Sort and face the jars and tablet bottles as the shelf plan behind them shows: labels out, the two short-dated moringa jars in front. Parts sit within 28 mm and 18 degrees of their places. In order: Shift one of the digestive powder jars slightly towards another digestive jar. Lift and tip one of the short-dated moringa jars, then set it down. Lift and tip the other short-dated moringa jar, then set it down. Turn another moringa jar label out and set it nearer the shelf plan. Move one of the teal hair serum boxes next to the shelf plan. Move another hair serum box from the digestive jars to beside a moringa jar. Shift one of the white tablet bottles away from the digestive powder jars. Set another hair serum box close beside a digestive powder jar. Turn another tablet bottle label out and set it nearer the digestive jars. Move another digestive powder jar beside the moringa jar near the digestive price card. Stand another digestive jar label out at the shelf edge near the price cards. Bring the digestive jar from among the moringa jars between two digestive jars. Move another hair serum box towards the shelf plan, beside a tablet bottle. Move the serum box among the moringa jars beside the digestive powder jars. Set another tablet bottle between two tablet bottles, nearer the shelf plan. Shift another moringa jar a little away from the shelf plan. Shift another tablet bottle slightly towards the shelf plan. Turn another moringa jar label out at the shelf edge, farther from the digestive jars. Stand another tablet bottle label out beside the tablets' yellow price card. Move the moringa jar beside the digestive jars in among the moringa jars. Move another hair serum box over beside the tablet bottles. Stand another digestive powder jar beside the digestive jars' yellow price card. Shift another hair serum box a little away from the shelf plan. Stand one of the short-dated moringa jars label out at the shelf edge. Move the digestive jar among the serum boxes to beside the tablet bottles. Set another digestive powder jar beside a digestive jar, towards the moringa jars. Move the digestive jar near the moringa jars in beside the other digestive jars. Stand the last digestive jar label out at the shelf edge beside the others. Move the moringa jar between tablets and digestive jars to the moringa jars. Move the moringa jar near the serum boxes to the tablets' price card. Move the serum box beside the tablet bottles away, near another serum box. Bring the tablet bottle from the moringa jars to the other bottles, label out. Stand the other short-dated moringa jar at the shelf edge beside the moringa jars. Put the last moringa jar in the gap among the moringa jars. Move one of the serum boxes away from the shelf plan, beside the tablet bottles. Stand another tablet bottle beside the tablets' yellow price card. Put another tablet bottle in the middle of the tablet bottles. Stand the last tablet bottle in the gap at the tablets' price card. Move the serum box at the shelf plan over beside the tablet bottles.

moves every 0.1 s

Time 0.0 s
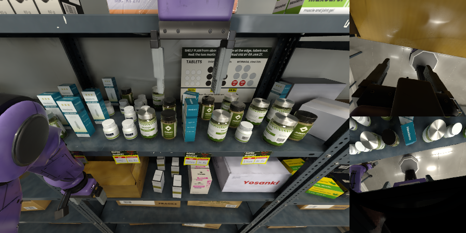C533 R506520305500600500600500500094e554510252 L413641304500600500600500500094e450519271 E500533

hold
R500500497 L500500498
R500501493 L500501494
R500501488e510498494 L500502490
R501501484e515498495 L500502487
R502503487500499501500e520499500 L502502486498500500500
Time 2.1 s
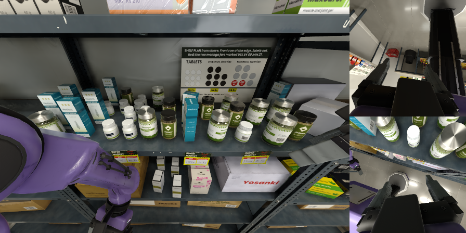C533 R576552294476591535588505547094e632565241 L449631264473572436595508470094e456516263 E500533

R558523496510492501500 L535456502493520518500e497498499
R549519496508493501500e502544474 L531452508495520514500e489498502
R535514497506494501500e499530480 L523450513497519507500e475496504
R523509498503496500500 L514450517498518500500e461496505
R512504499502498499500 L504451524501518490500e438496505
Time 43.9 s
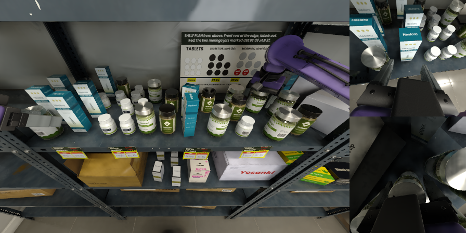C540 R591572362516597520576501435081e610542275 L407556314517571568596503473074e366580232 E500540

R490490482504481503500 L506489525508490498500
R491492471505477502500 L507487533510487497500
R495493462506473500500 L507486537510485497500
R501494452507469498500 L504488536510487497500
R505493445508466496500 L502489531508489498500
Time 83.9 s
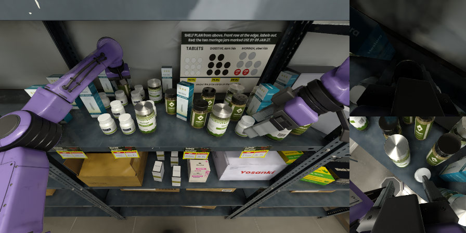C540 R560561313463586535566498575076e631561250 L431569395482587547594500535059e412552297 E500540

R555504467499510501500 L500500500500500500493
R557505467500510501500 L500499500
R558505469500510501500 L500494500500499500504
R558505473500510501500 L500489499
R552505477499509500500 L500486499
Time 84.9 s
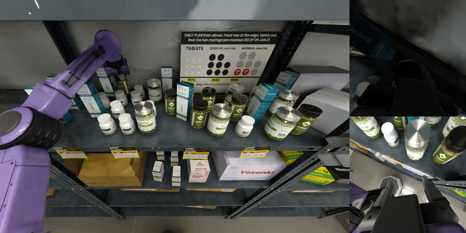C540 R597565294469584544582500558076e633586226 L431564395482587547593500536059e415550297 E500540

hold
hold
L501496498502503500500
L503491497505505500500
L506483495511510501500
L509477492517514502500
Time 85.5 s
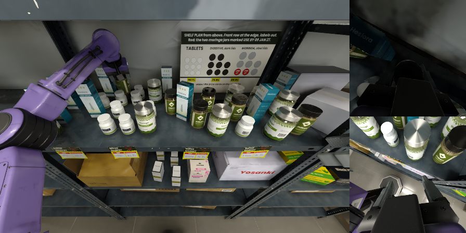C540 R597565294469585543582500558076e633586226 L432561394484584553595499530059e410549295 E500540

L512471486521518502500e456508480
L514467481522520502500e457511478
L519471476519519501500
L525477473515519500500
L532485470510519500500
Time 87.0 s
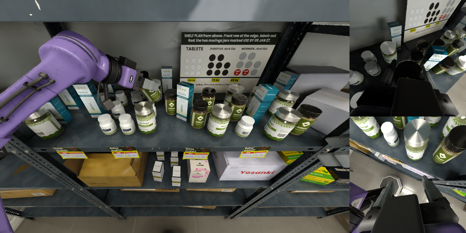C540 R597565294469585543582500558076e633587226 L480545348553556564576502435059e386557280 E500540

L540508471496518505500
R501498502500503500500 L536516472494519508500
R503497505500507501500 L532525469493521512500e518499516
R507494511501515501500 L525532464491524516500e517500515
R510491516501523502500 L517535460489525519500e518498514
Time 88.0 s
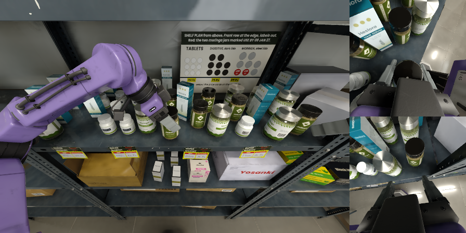C540 R606558307499582557600504496076e634578232 L499565320550585514525501403059e399554290 E500540

R516488524502535502500 L500513496
R514491522502530502500 L499509499
R510494520502525501500 L499504500500500500517
R506497516502518501500
R503499512501512501500
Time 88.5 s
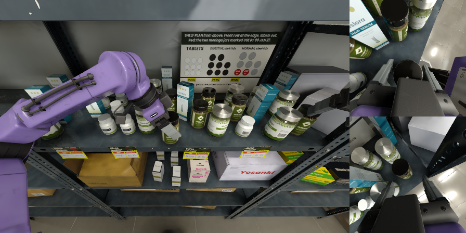C540 R611554316523581554588507453076e634570240 L499569319549587512523500403076e399555290 E500540

R502500506
hold
hold
hold
hold
R500500504500503500500 L497495500501499499500
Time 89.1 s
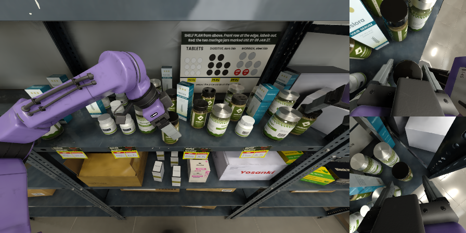C540 R612554318525581553585508448076e633569242 L499569319549587512523500403076e398555290 E500540

R499501509500507501500 L494489499502497499500
R497505516500511503500 L488479498506493498500
R495509521499513505500 L483472496509491497500e486491485
R496517520496514506500 L481472492509490497500e484492483
R499524515493515506500 L481477487507491498500
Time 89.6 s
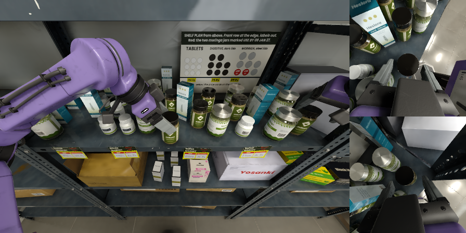C540 R611557325528584547576511435076e632566247 L494560317550583525533508406076e394552285 E500540

R503528510488516508500 L479486482503492499500
R506529508484517509500 L474492477501493500500
R508526507484516509500 L465498478499493500500
R509522507486514508500 L456502481498492500500e469512468
R508515506490511506500e496489506 L444505484497490499500e466519461
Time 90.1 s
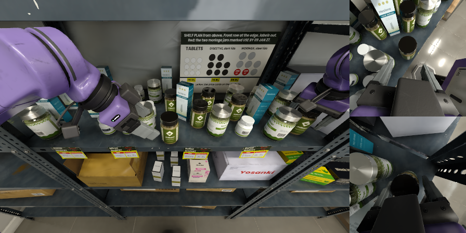C540 R613569329525595521556503417076e630562253 L480556309547582533544510411076e383551273 E500540

R506510504493507505500 L435507485496488500500e463525453
L428508486496487500500
R501502499499501501478 L425508485496487500500
L424508485496486500500
L423508485497486500500
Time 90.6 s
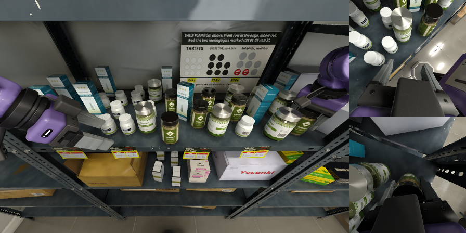C540 R615572330522597513551500414060e629559254 L450560302541583538561505421076e368564248 E500540

L423509485497486500500
L423509486497486500500
R500500500500500500492 L426508486496486500500
R500499501 L432507488497487500500e503521461
R500494501 L442507489497489500500
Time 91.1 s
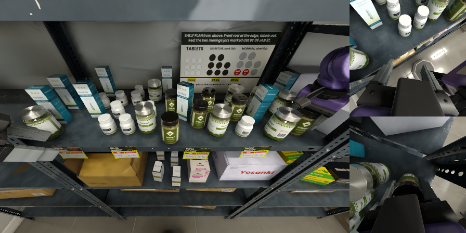C540 R615572330522597513551500414059e629559254 L417563295534584542577501436076e366579225 E500540

R501489500500500500504 L452506492498491500500
R500486500 L465504494498494500500
R500487500e497489499 L477502496499496501500
R500491500 L488501498499498501500
hold
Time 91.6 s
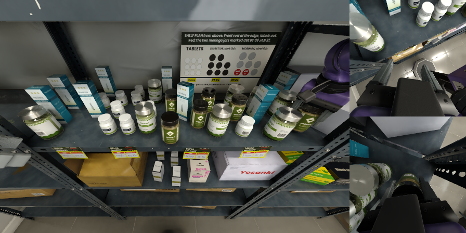C540 R615568330522597513551500414059e628556255 L402565293530585544582500443076e368582218 E500540

hold
hold
hold
R498498498503499498500
R497496496507498496500
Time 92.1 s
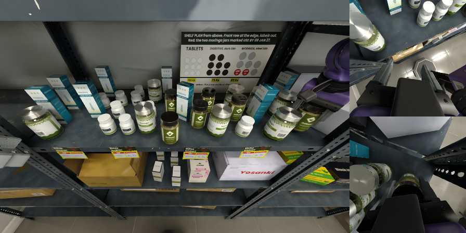C540 R615567330523596514551500414059e628556254 L401565293530585543582500443076e367582217 E500540

R495491492514496492500
R494485489519494489500
R492475487522493487500 L500500499
R490465487522493487500
R487454491519493489500
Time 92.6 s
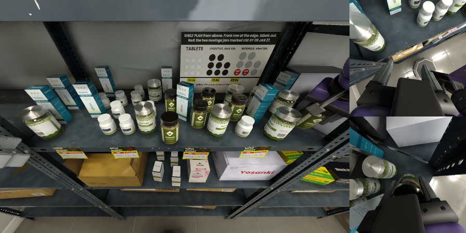C540 R612559326535584542559514421059e631562247 L401565293530585543582500443076e367582218 E500540

R484449494515493491500
R481454498510494494500
R476464499507495496500
R467476500504496498500
R456484499503495499500
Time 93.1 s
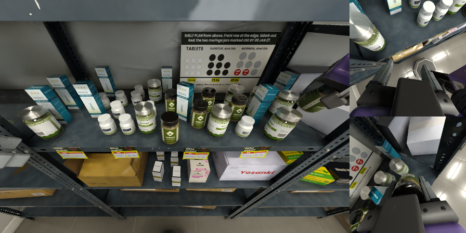C540 R602541324538572558568521429059e629555248 L401565293530585543582500443076e367582218 E500540

R443492499502494500500
R433496499501494501500 L499500500
R428499500501494501500
R426500502501493502500e474466519
R424501503501493502500e470467523
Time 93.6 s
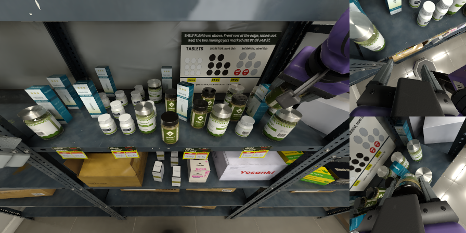C540 R574539324533571563574523436059e621540254 L401565293530585543582500443076e368582218 E500540

R422501504501493502500e464467526
R423501504501493502500e459467526
R424501504501493502500e457471524
R429502504500494502500e457475523
R433503504500494501500e456480522
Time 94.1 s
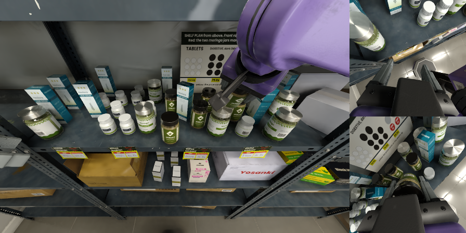C540 R540539325525571566579525444059e603526265 L401565293530585543582500443076e368582218 E500540

R436505505500494502500e456484521
R437508505501494502500e456488521
R441510507501495502500e458493521
R446513511501496501500e460498522
R453517517500496501500e464504523
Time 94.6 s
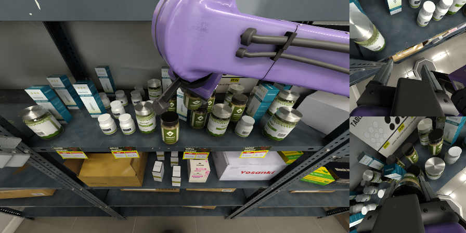C540 R512543328519571568582526450059e583520274 L401565293530585543582500443076e368582218 E500540

R458522522500496501500e467508524
R465525524499497501500e472512524
R472528523496498501500e476514523
R480528518491499501500e480515520
R486528514486500501500e483515518 L501500500
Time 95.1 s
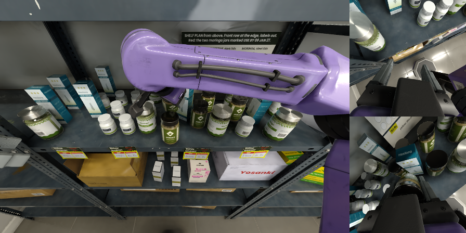C540 R497554337516575565584524451059e570525284 L401565293530585543582500443076e368582217 E500540

R493526511481502502500 L502498505501498500500
R498524508477505503500 L505497512502496499500
R502524504475507503500 L509495525504492499500
R503523501476508503500e485511510 L513492538506487498500
R503520500480508502500 L518489553508482498500
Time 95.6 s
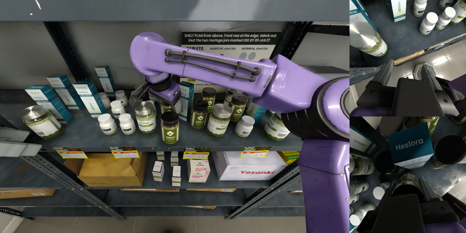C540 R495565340516592535579508440059e563530290 L404563301527583549587501451076e367580222 E500540

R503517499484507502500 L521488564510478497500
R503514500491505501500 L520488567511477497500
R502513499496502500500 L517489564511478497500
R501509499 L513490554510481498500
R500504499500500500512 L510492544508485498500
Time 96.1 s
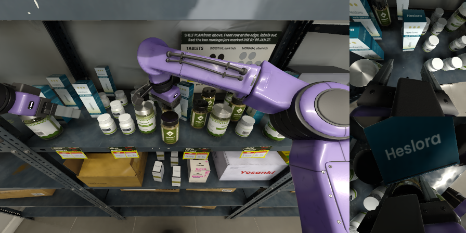C540 R496572340517597520575500434059e560532291 L411559326512575565598502479076e366571240 E500540

L506494531506489499500
L504496520504493499500
L502498511
hold
hold
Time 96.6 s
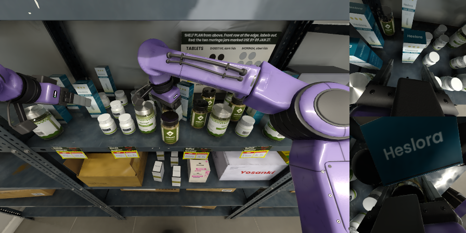C540 R496572340517597520575500434071e561532291 L413557338504570571600501493076e367568246 E500540

hold
hold
hold
R501495501502498498500 L501499505501498500500
R502490502504496496500 L503498512503495500500
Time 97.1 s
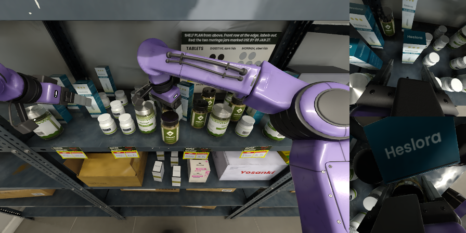C540 R496571340518596521576500435071e560532291 L413557338504569572600501494076e367568246 E500540

R502482504509492493500e499494495 L504496523505492499500
R503477505513490492500e500493495 L505495531506490499500
R503475506517489491500e503492494 L505495529505491499500
R503475506518490491500e504492493 L503497521503493499500
R501476505520491492500e506492493 L501498511
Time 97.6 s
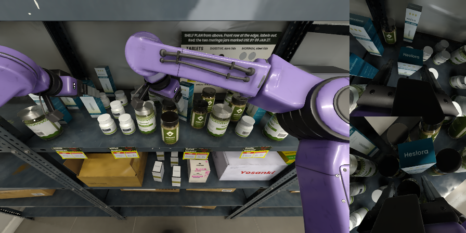C540 R497562343525586545585503447071e561529289 L415555349495565576600500507076e370564254 E500540

R500476503520492493500e508493494 L500499504501498500473
R499477500520492496500e511494494 L500499500
R501479497517493497500e514495494
R505483494512493499500
R511487490508493499500
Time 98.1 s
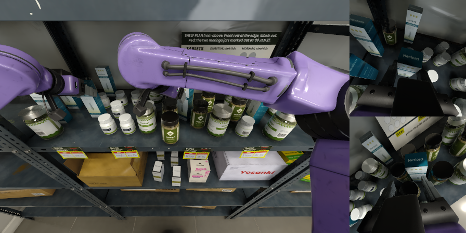C540 R498552342522570568591511459071e566526286 L415555350494564576600500508051e370564255 E500540

R522490484503491498500
R533492479500488497500e546503492 L500499499
R542494476497487497500e555510491 L500494499
R547497476496486497500e558515490 L501489499
R551500476495486497500e559520486 L502486500
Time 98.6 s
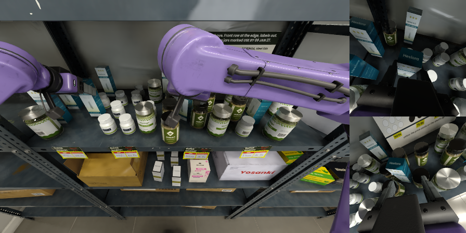C540 R514549333511569571597507478071e586529283 L415553350494564576600500507051e371563256 E500540

R553501475494485497500e560525483 L501487500
R551503475494485497500e556528480 L500491500
R549504475494486497500e552530477
R548506475494486497500e548532473
R550508475494485498500e547538469
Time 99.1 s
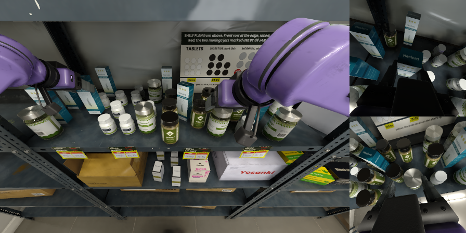C540 R534550323499574567600503498071e611541273 L415550350494564576600500507051e371562257 E500540

R554510474494484498500
R559513472494483498500
R564515470494482497500
R567516468494481497500 L501499499
R568516468494480497500
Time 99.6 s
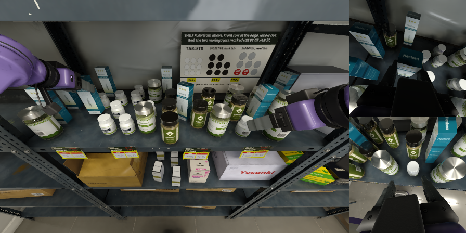C540 R564557309483579558596500528071e631562251 L415550350494564576600500507051e371562257 E500540

R568516468494480497500
R565515471494481498500
R560514474495483498500
R550512478496485498500
R541510482497488498500
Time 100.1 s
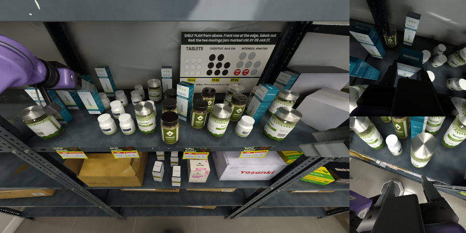C540 R590563297472584547585499553071e634580226 L415550350494564576600500507051e371562257 E500540

R529508487497491499500
R519505492
R510503496498497500500
hold
hold
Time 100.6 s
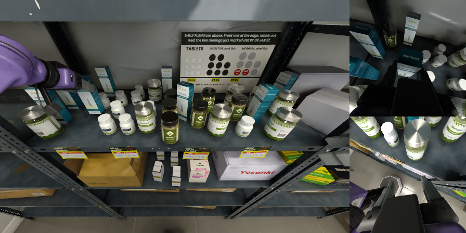C540 R597565294469585543581500558071e633583221 L415550350494564576600500508051e371562257 E500540

hold
L502495498503500501500
L505488496507500501500
L509478495512500503500
L512471495516500504500
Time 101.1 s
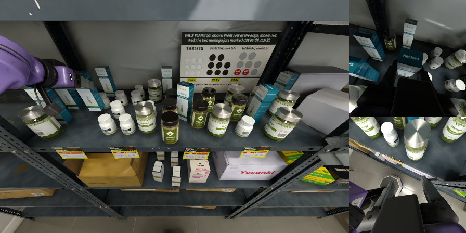C540 R597565294469585543581500558071e633583221 L417545349493557582600502508051e371562256 E500540

L512470500516500504500
L511474509515500503500e504499509
Re500499497 L510482525512500503500
L510488541511500502500
L510493553507500502500
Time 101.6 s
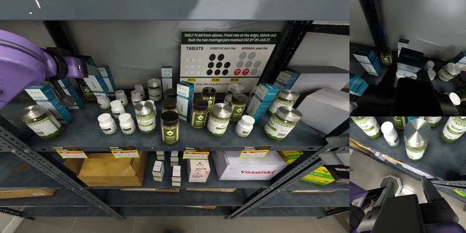C540 R597564295469585543581500558071e633582221 L422535358490538592600505509051e373561261 E500540

L511498558
L513504553500500500500
R500499500 L516512546496501499500
R499497503501501500500 L521521541490503498500e525495533
R497494508502503500500 L525530539484504497500
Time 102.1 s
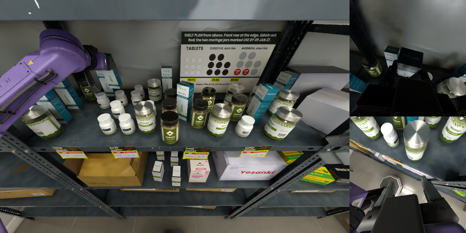C540 R597564295469585544582500558071e633582221 L429540381492544589600504506051e382557276 E500540

R493489519505506501500 L525534537482504496500
R490483529507510502500 L523533532482504496500
R487476541510514502500 L518526525486503497500
R485472547512517502500 L513519516490502498500
R482473549513517502500 L506514508495501499500
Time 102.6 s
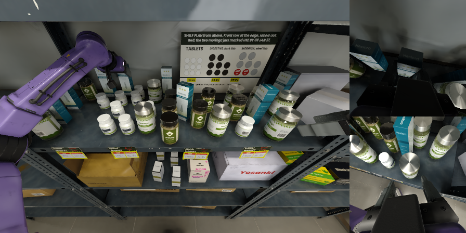C540 R592555311477578559591496541071e634577230 L437552393499564577600501501051e395555288 E500540

R482477546512515503491 L501512502
R483484541510513503500
R486490535508511503500 L499504499500500500517
R490496525506508502500
R494499516505506502500
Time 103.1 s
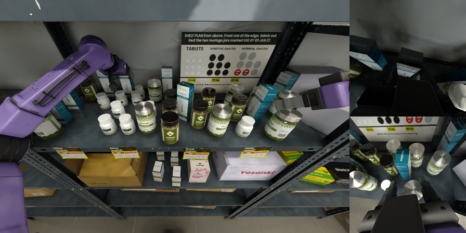C540 R585550327486569571597495524062e634570241 L437555393499564577600500501068e395556288 E500540

R497500508
hold
hold
hold
hold
R497499505501501500500 L500500494500501500500e496504498
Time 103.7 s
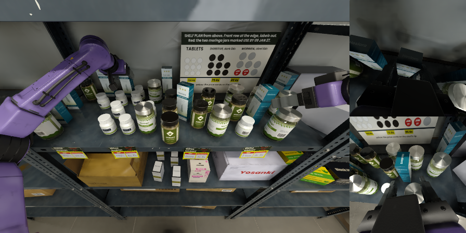C540 R585550329487567573598496522062e633569242 L437555393499564577600500501068e395556288 E500540

R494498511502503501500 L499500486499502500500e491505494
R490498524505507502500 L495501472498505500500e481506486
R487497536507511503500 L489502459496507501500e472505476
R489498543508512503500 L481505443494510502500e463508465
R492498542508512503500 L476506433493512502500e460511457
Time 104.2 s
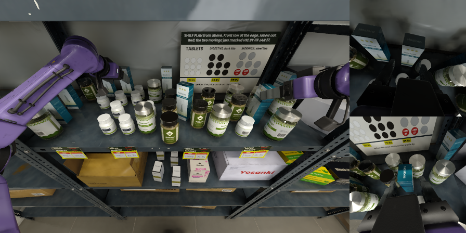C540 R581549340493562578599498510062e632566249 L434556379504567574600501493068e386558280 E500540

R497499532507509502500 L473507427493513502500e460514450
R500499521505506502500 L473507425492513502500
R502499510503503501500 L473508425492513502500
R502500504501501500475 L473507425492513502500
R501500500 L472507426492513502500
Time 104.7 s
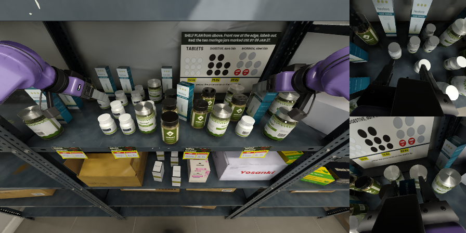C540 R580548350499556583600500501042e630564255 L422559347516574565596503473068e370565256 E500540

R500500500500500500500 L471507426492513502500
L471508426492514502500
R500500500 L471509426492514502500
L472508428493513501500
L474507433493512501500e501522452
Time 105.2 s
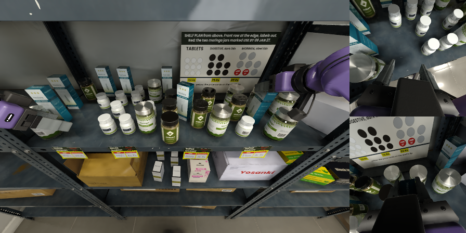C540 R580548350499556583600500501040e630564255 L410563314525581553589502454068e366576231 E500540

R500496500 L478506442494510501500
R500492500 L482506453495508502500
R500489500 L487504467497506501500
R500489500 L491503478497504501500
L495501489
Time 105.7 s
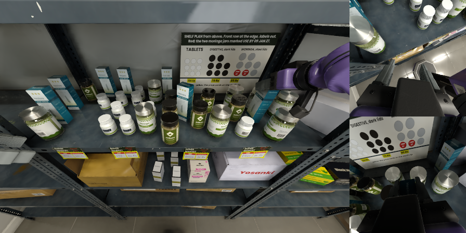C540 R580547350499556583600500501040e630563256 L402565295530584546583501445068e368583217 E500540

R500496500
L500500499
hold
hold
R499496496502500499500
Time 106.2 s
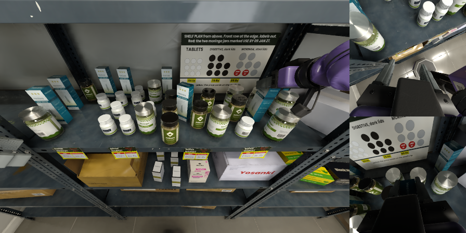C540 R580545349499556583600500501040e629563256 L402566293530585544583500444068e368583217 E500540

R496491492503500499500
R492480483505498498500e500500498
R488470476506497498500 L500500500
R483463469507496498500
R480461467508496498500 L499500500
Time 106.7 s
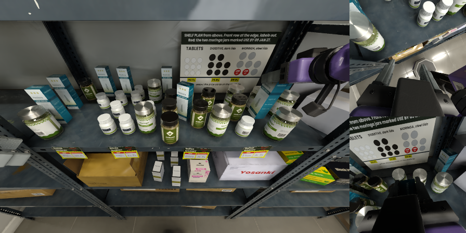C540 R576535342498550587600497504040e629561255 L402565293530585544583500444068e367582217 E500540

R476469468507495500500
R471478469506495502500
R463483468505495504500
R457483465505495505500
R456481467504494505500e492483508 L500500500
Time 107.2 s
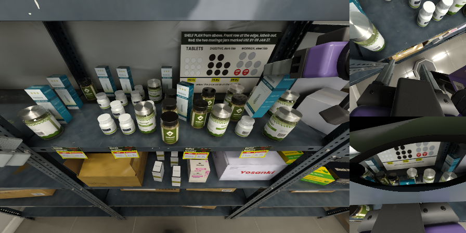C540 R562524327490541591599500511040e628555254 L401565293530585544583500444068e367582217 E500540

R456481472503494505500e490481511
R453483479501493505500e486478516
R449488486499492506500
R447495492497491505500
R448502496496491505500
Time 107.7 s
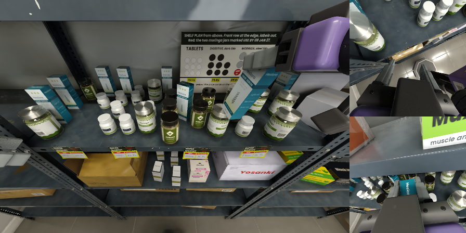C540 R541518317477539589597508522040e621545261 L402565293530585544583500444068e368582217 E500540

R455509500496491503500
R462517505496492500500e486494519 L501500500
R464529512495492497500e486499523 L504500503500502501500
R462539518494491494500e483501527 L509501508500504502500
R459545523493490492500e481502530 L516503516499508504500
